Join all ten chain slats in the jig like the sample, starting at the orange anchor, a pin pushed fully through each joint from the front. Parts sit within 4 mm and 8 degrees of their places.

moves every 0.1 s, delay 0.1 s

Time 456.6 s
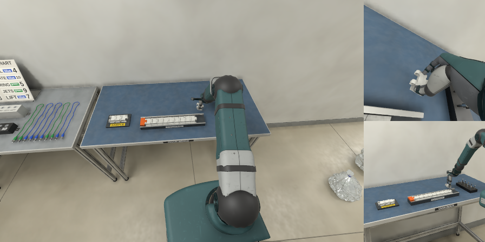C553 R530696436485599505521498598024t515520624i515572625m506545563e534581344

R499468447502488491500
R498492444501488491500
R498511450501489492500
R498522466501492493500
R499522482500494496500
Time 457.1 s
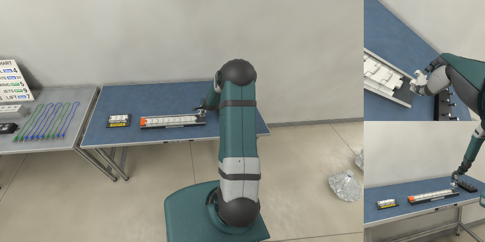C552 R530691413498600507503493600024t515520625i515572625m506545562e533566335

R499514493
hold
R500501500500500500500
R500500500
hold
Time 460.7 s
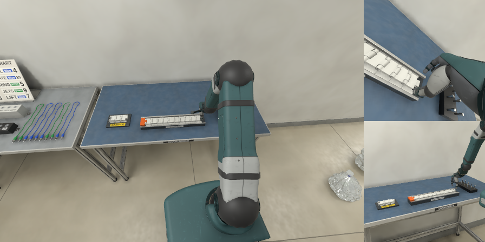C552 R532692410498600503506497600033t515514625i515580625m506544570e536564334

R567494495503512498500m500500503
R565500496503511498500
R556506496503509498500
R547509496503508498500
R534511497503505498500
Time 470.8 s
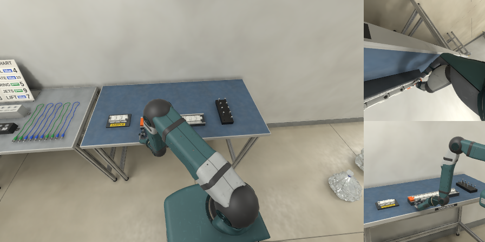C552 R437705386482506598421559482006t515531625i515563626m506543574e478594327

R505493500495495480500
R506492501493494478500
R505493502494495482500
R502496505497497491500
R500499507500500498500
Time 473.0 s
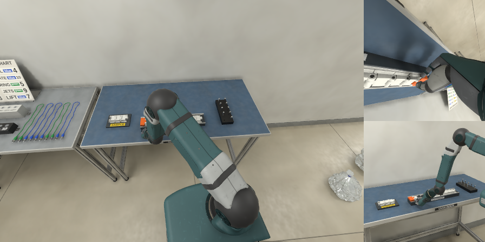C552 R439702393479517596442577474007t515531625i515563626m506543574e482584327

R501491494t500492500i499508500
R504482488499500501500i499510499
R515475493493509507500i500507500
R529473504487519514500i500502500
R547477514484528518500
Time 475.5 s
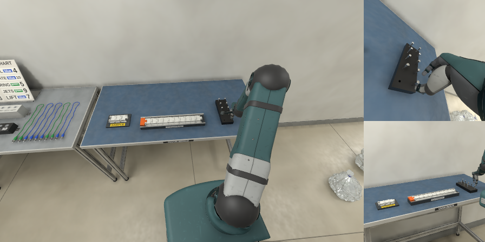C552 R581694409505599511533488594018t515523625i515571625m506543575e557569333

hold
hold
hold
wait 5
R500500499
hold
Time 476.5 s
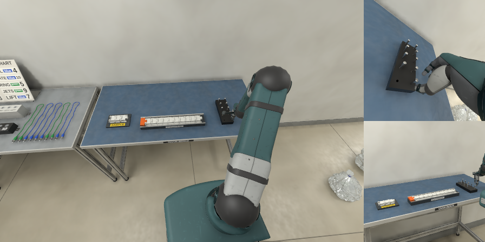C552 R582695409504599511535488593018t515523625i515571625m506543575e558570333

hold
hold
R498507502t500506500i500495500
R497514504
R497513504500499500500t500506500i500495500
R498509502t500505500i500495500
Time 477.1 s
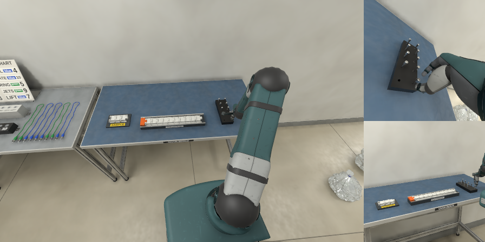C552 R582697410504599512534488593013t515527625i515567625m506543574e558572335

Rt500505500i500495500
R500501500t500505500i501495500
Rt500505500i501494500
Rt500505500i501495500
Rt499505500i500494500
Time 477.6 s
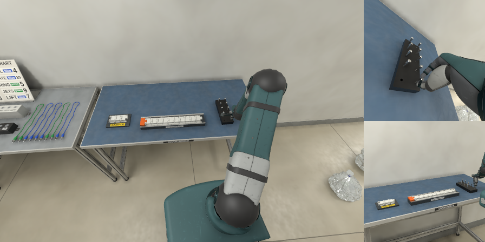C552 R581700410504599511534488593001t516535625i516559626m506543574e558574336

Rt500502499i500498499
Rt501506498i501494498m500500498
Rm500500497
Rt501508498i501493498m500500497
Rm500500497
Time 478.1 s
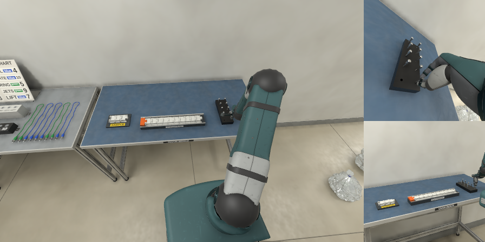C552 R581700410504599511534488593000t515537625i516558626m506543572e558574336

Rm500500497
Rm500500497
R500499500i501493498m500500497
R500491500m500500497
R499482500500499499500m500500497
R492475499499493495500
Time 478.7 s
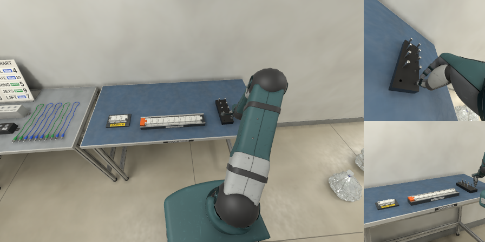C552 R581696410505599512533487593000t515537625i516557626m506544566e557571334

R481473498498485490500m500501498
R460477497498475483500
R441483494498467478500
R429489491498464477500
R423492490499463477500
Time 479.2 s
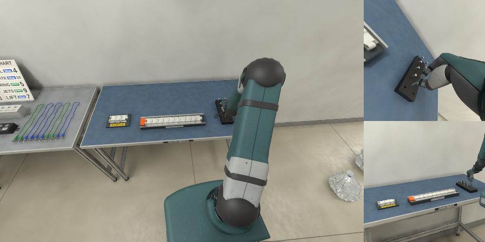C552 R559685408530594517483488598000t515537625i516557626m506545565e545561330

R421495489500463478500
R421497487502463478500
R421499485504464479500
R421501483505464479500
R422502482506464479500
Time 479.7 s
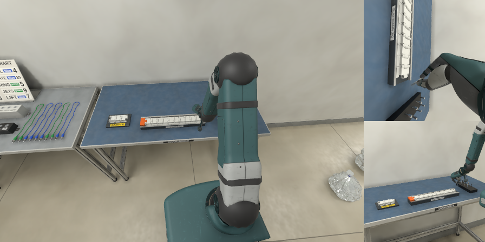C552 R520683402545576547424504565000t515537625i516557626m506545565e525558327

R423503482507465480500
R424505480509465480500
R425506479510465480500
R425509477512465480500
R427510477514466481500
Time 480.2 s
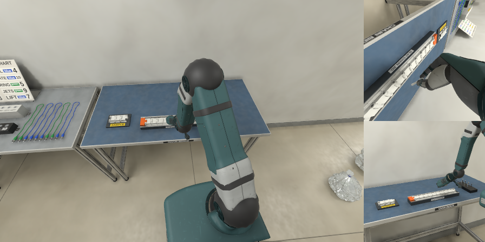C552 R481684393527550582406532512000t515537625i516557626m506545565e505562325

R431513477515468481500
R437514479515470482500
R447516481515474484500
R459517485514478486500
R474517489511484489500
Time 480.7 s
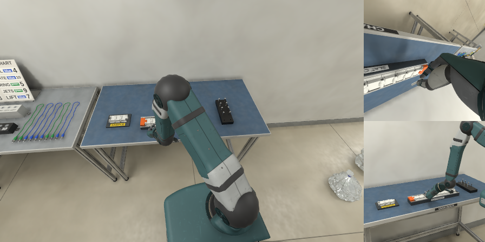C552 R451691385492522597424562480000t515537625i516557626m506545565e488573324

R485515493508489492500
R493509496505494496500
hold
hold
R500500500
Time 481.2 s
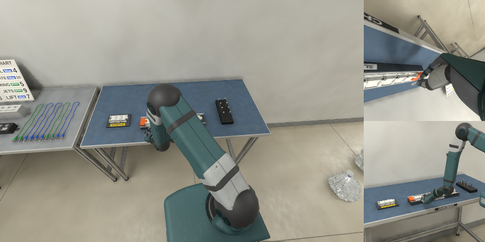C552 R447694383484515598431569478000t515537625i516557626m506545565e484578324

hold
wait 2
R500509501505500503500
R500519502509499506500
R501526503507499504500
R501524504503500500500
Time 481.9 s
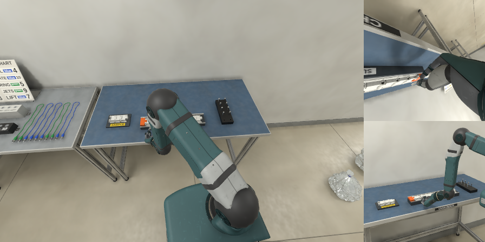C553 R447701384483506598427567483000t515537625i516557626m506545565e482588328

R500516504
R499507504501500499500
R499502505500500498500
R500500506500500498500
R500499507500500498500
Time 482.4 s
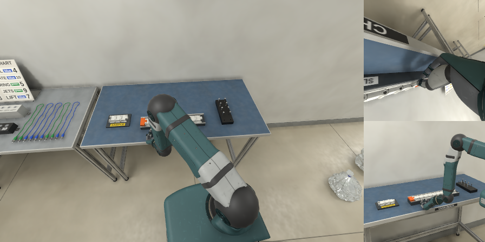C552 R447705386483505598429569484000t515537625i516557626m506545565e481592330

R499500508500500498500
R499500509500500498500
R500500508500500498500
R500499505
R500499503500500499500
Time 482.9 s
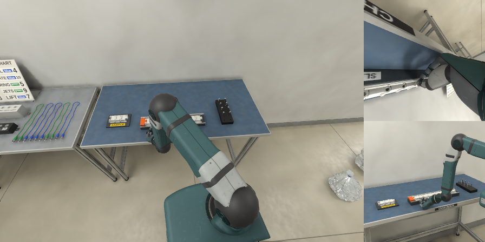C552 R446705390483505598432571484000t515537625i516557626m506545565e482592331

hold
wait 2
Rt501506498i501494498
Rt500502499i500498499
Rt500499500i500501500
Rt500497500i500503500
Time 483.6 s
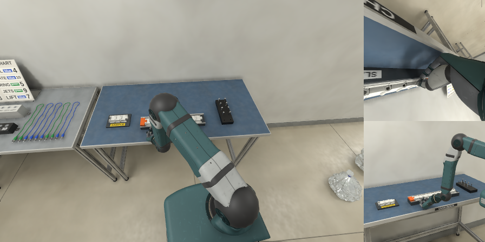C552 R446705391483506598432572484000t515536625i516558626m506545565e482592331

Rt500495500i499505500
Rt500495500i499505500m500499503
Rt500497500i499502500m500499505
Rm500500505
Rm500501504
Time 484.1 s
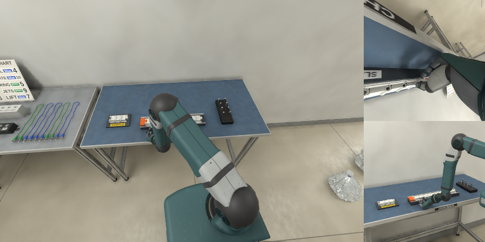C552 R446705391483506598432572484007t515531625i515563626m506544568e482592331

Rm500501503
Rm500500502
Rm500500502
hold
R500500497m500500502
R501500493500499500500
R501500490m500499501
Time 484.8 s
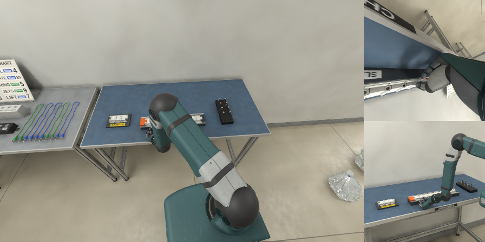C552 R446705390483506598432571484007t515531625i515563626m507544573e482592330

R501499491499499499500
R503494495494497489500
R506489499489494478500
R506489502491495482500
R503495504495498492500
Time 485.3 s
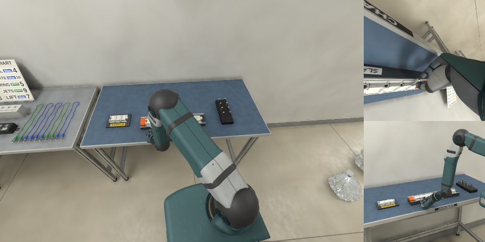C552 R448703387479518596448581473007t515531625i515562626m507543574e485581327

R500499507499501499500
R500499509502502503500
R501499509
R500499509502501501500
R499499509
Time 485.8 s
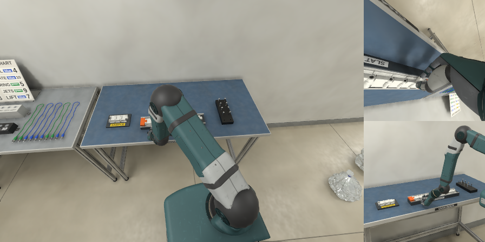C552 R448702391480519596448581474007t515531625i515562626m507543574e486582328

R499498508
R500498506500500499500
R500499504
hold
hold
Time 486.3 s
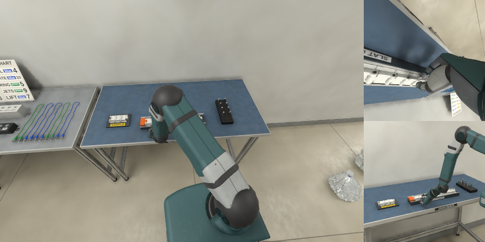C552 R448701394480518596449582474007t515531625i515562626m507543574e486582329

hold
R501491495t500492500i500509500
R503482489499501502500i500510499
R513475493494509508500i500507500
R525473503488520515500i500502500
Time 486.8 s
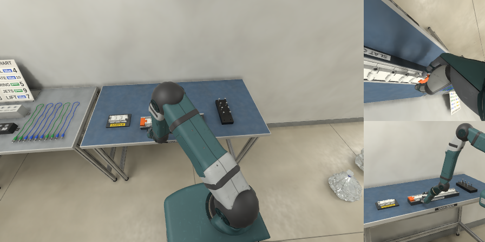C552 R450695391484521597444578474018t515524625i515571625m507543574e488575326

R543477513484530520500
R559482520482537523500i500499500
R567488522484539524500
R570491523486540524500
R572493524488540524500
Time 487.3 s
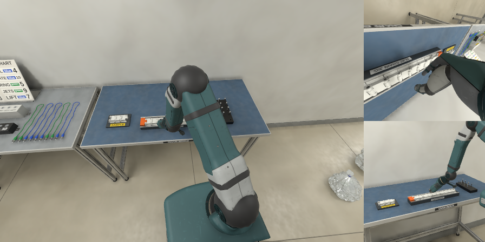C552 R481687399529551581410542505019t515523625i515571625m507543574e505564327

R573494523489540523500
R574496522491540523500
R575497522493540524500
R576498522494540524500
R576500520496540524500
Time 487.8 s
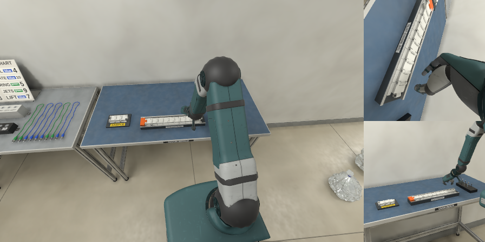C552 R519687409545579541425509565019t515523625i515571625m507543574e525562331

R578502520497541525500
R578503519499541525500
R574505516500539524500
R568507513502537523500
R557510510502533521500
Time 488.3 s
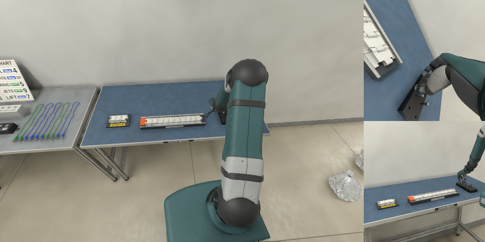C552 R556689417523597513489490599019t515523625i515571625m507543574e544567335

R545511508503527518500
R530511505503520514500
R517511502502514510500
R509507500501508505500
hold
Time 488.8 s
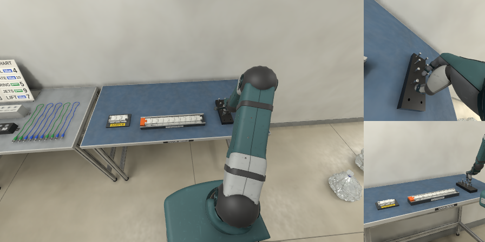C552 R570695419503599511526488596019t515523625i515571625m507543574e552573337

R501500500501500500500
hold
R500500500500500500500
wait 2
R498506502t500506500i500495500
R497512504500499500500
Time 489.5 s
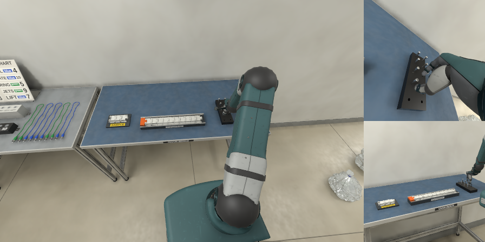C552 R570695419503599512526488596018t515523625i515570625m507543574e552574338

R497513503t500506500i500495500
R499509501t500505500i500495500
R500504500t500505500i500495500
Rt500505500i500494500
Rt500505500i501494500
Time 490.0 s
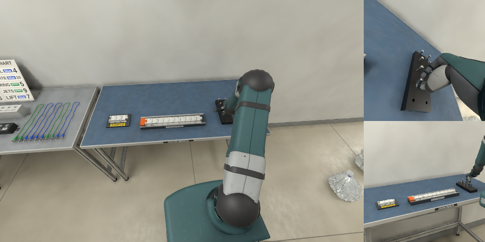C552 R569700420503599512525488596005t515532625i516562626m507543574e552577340

Rt500506500i501494500
Rt500506500i501494500
Rt500503499i500497499
Rt500506497i501493497m500500498
Rt500507497i501493497m500500497
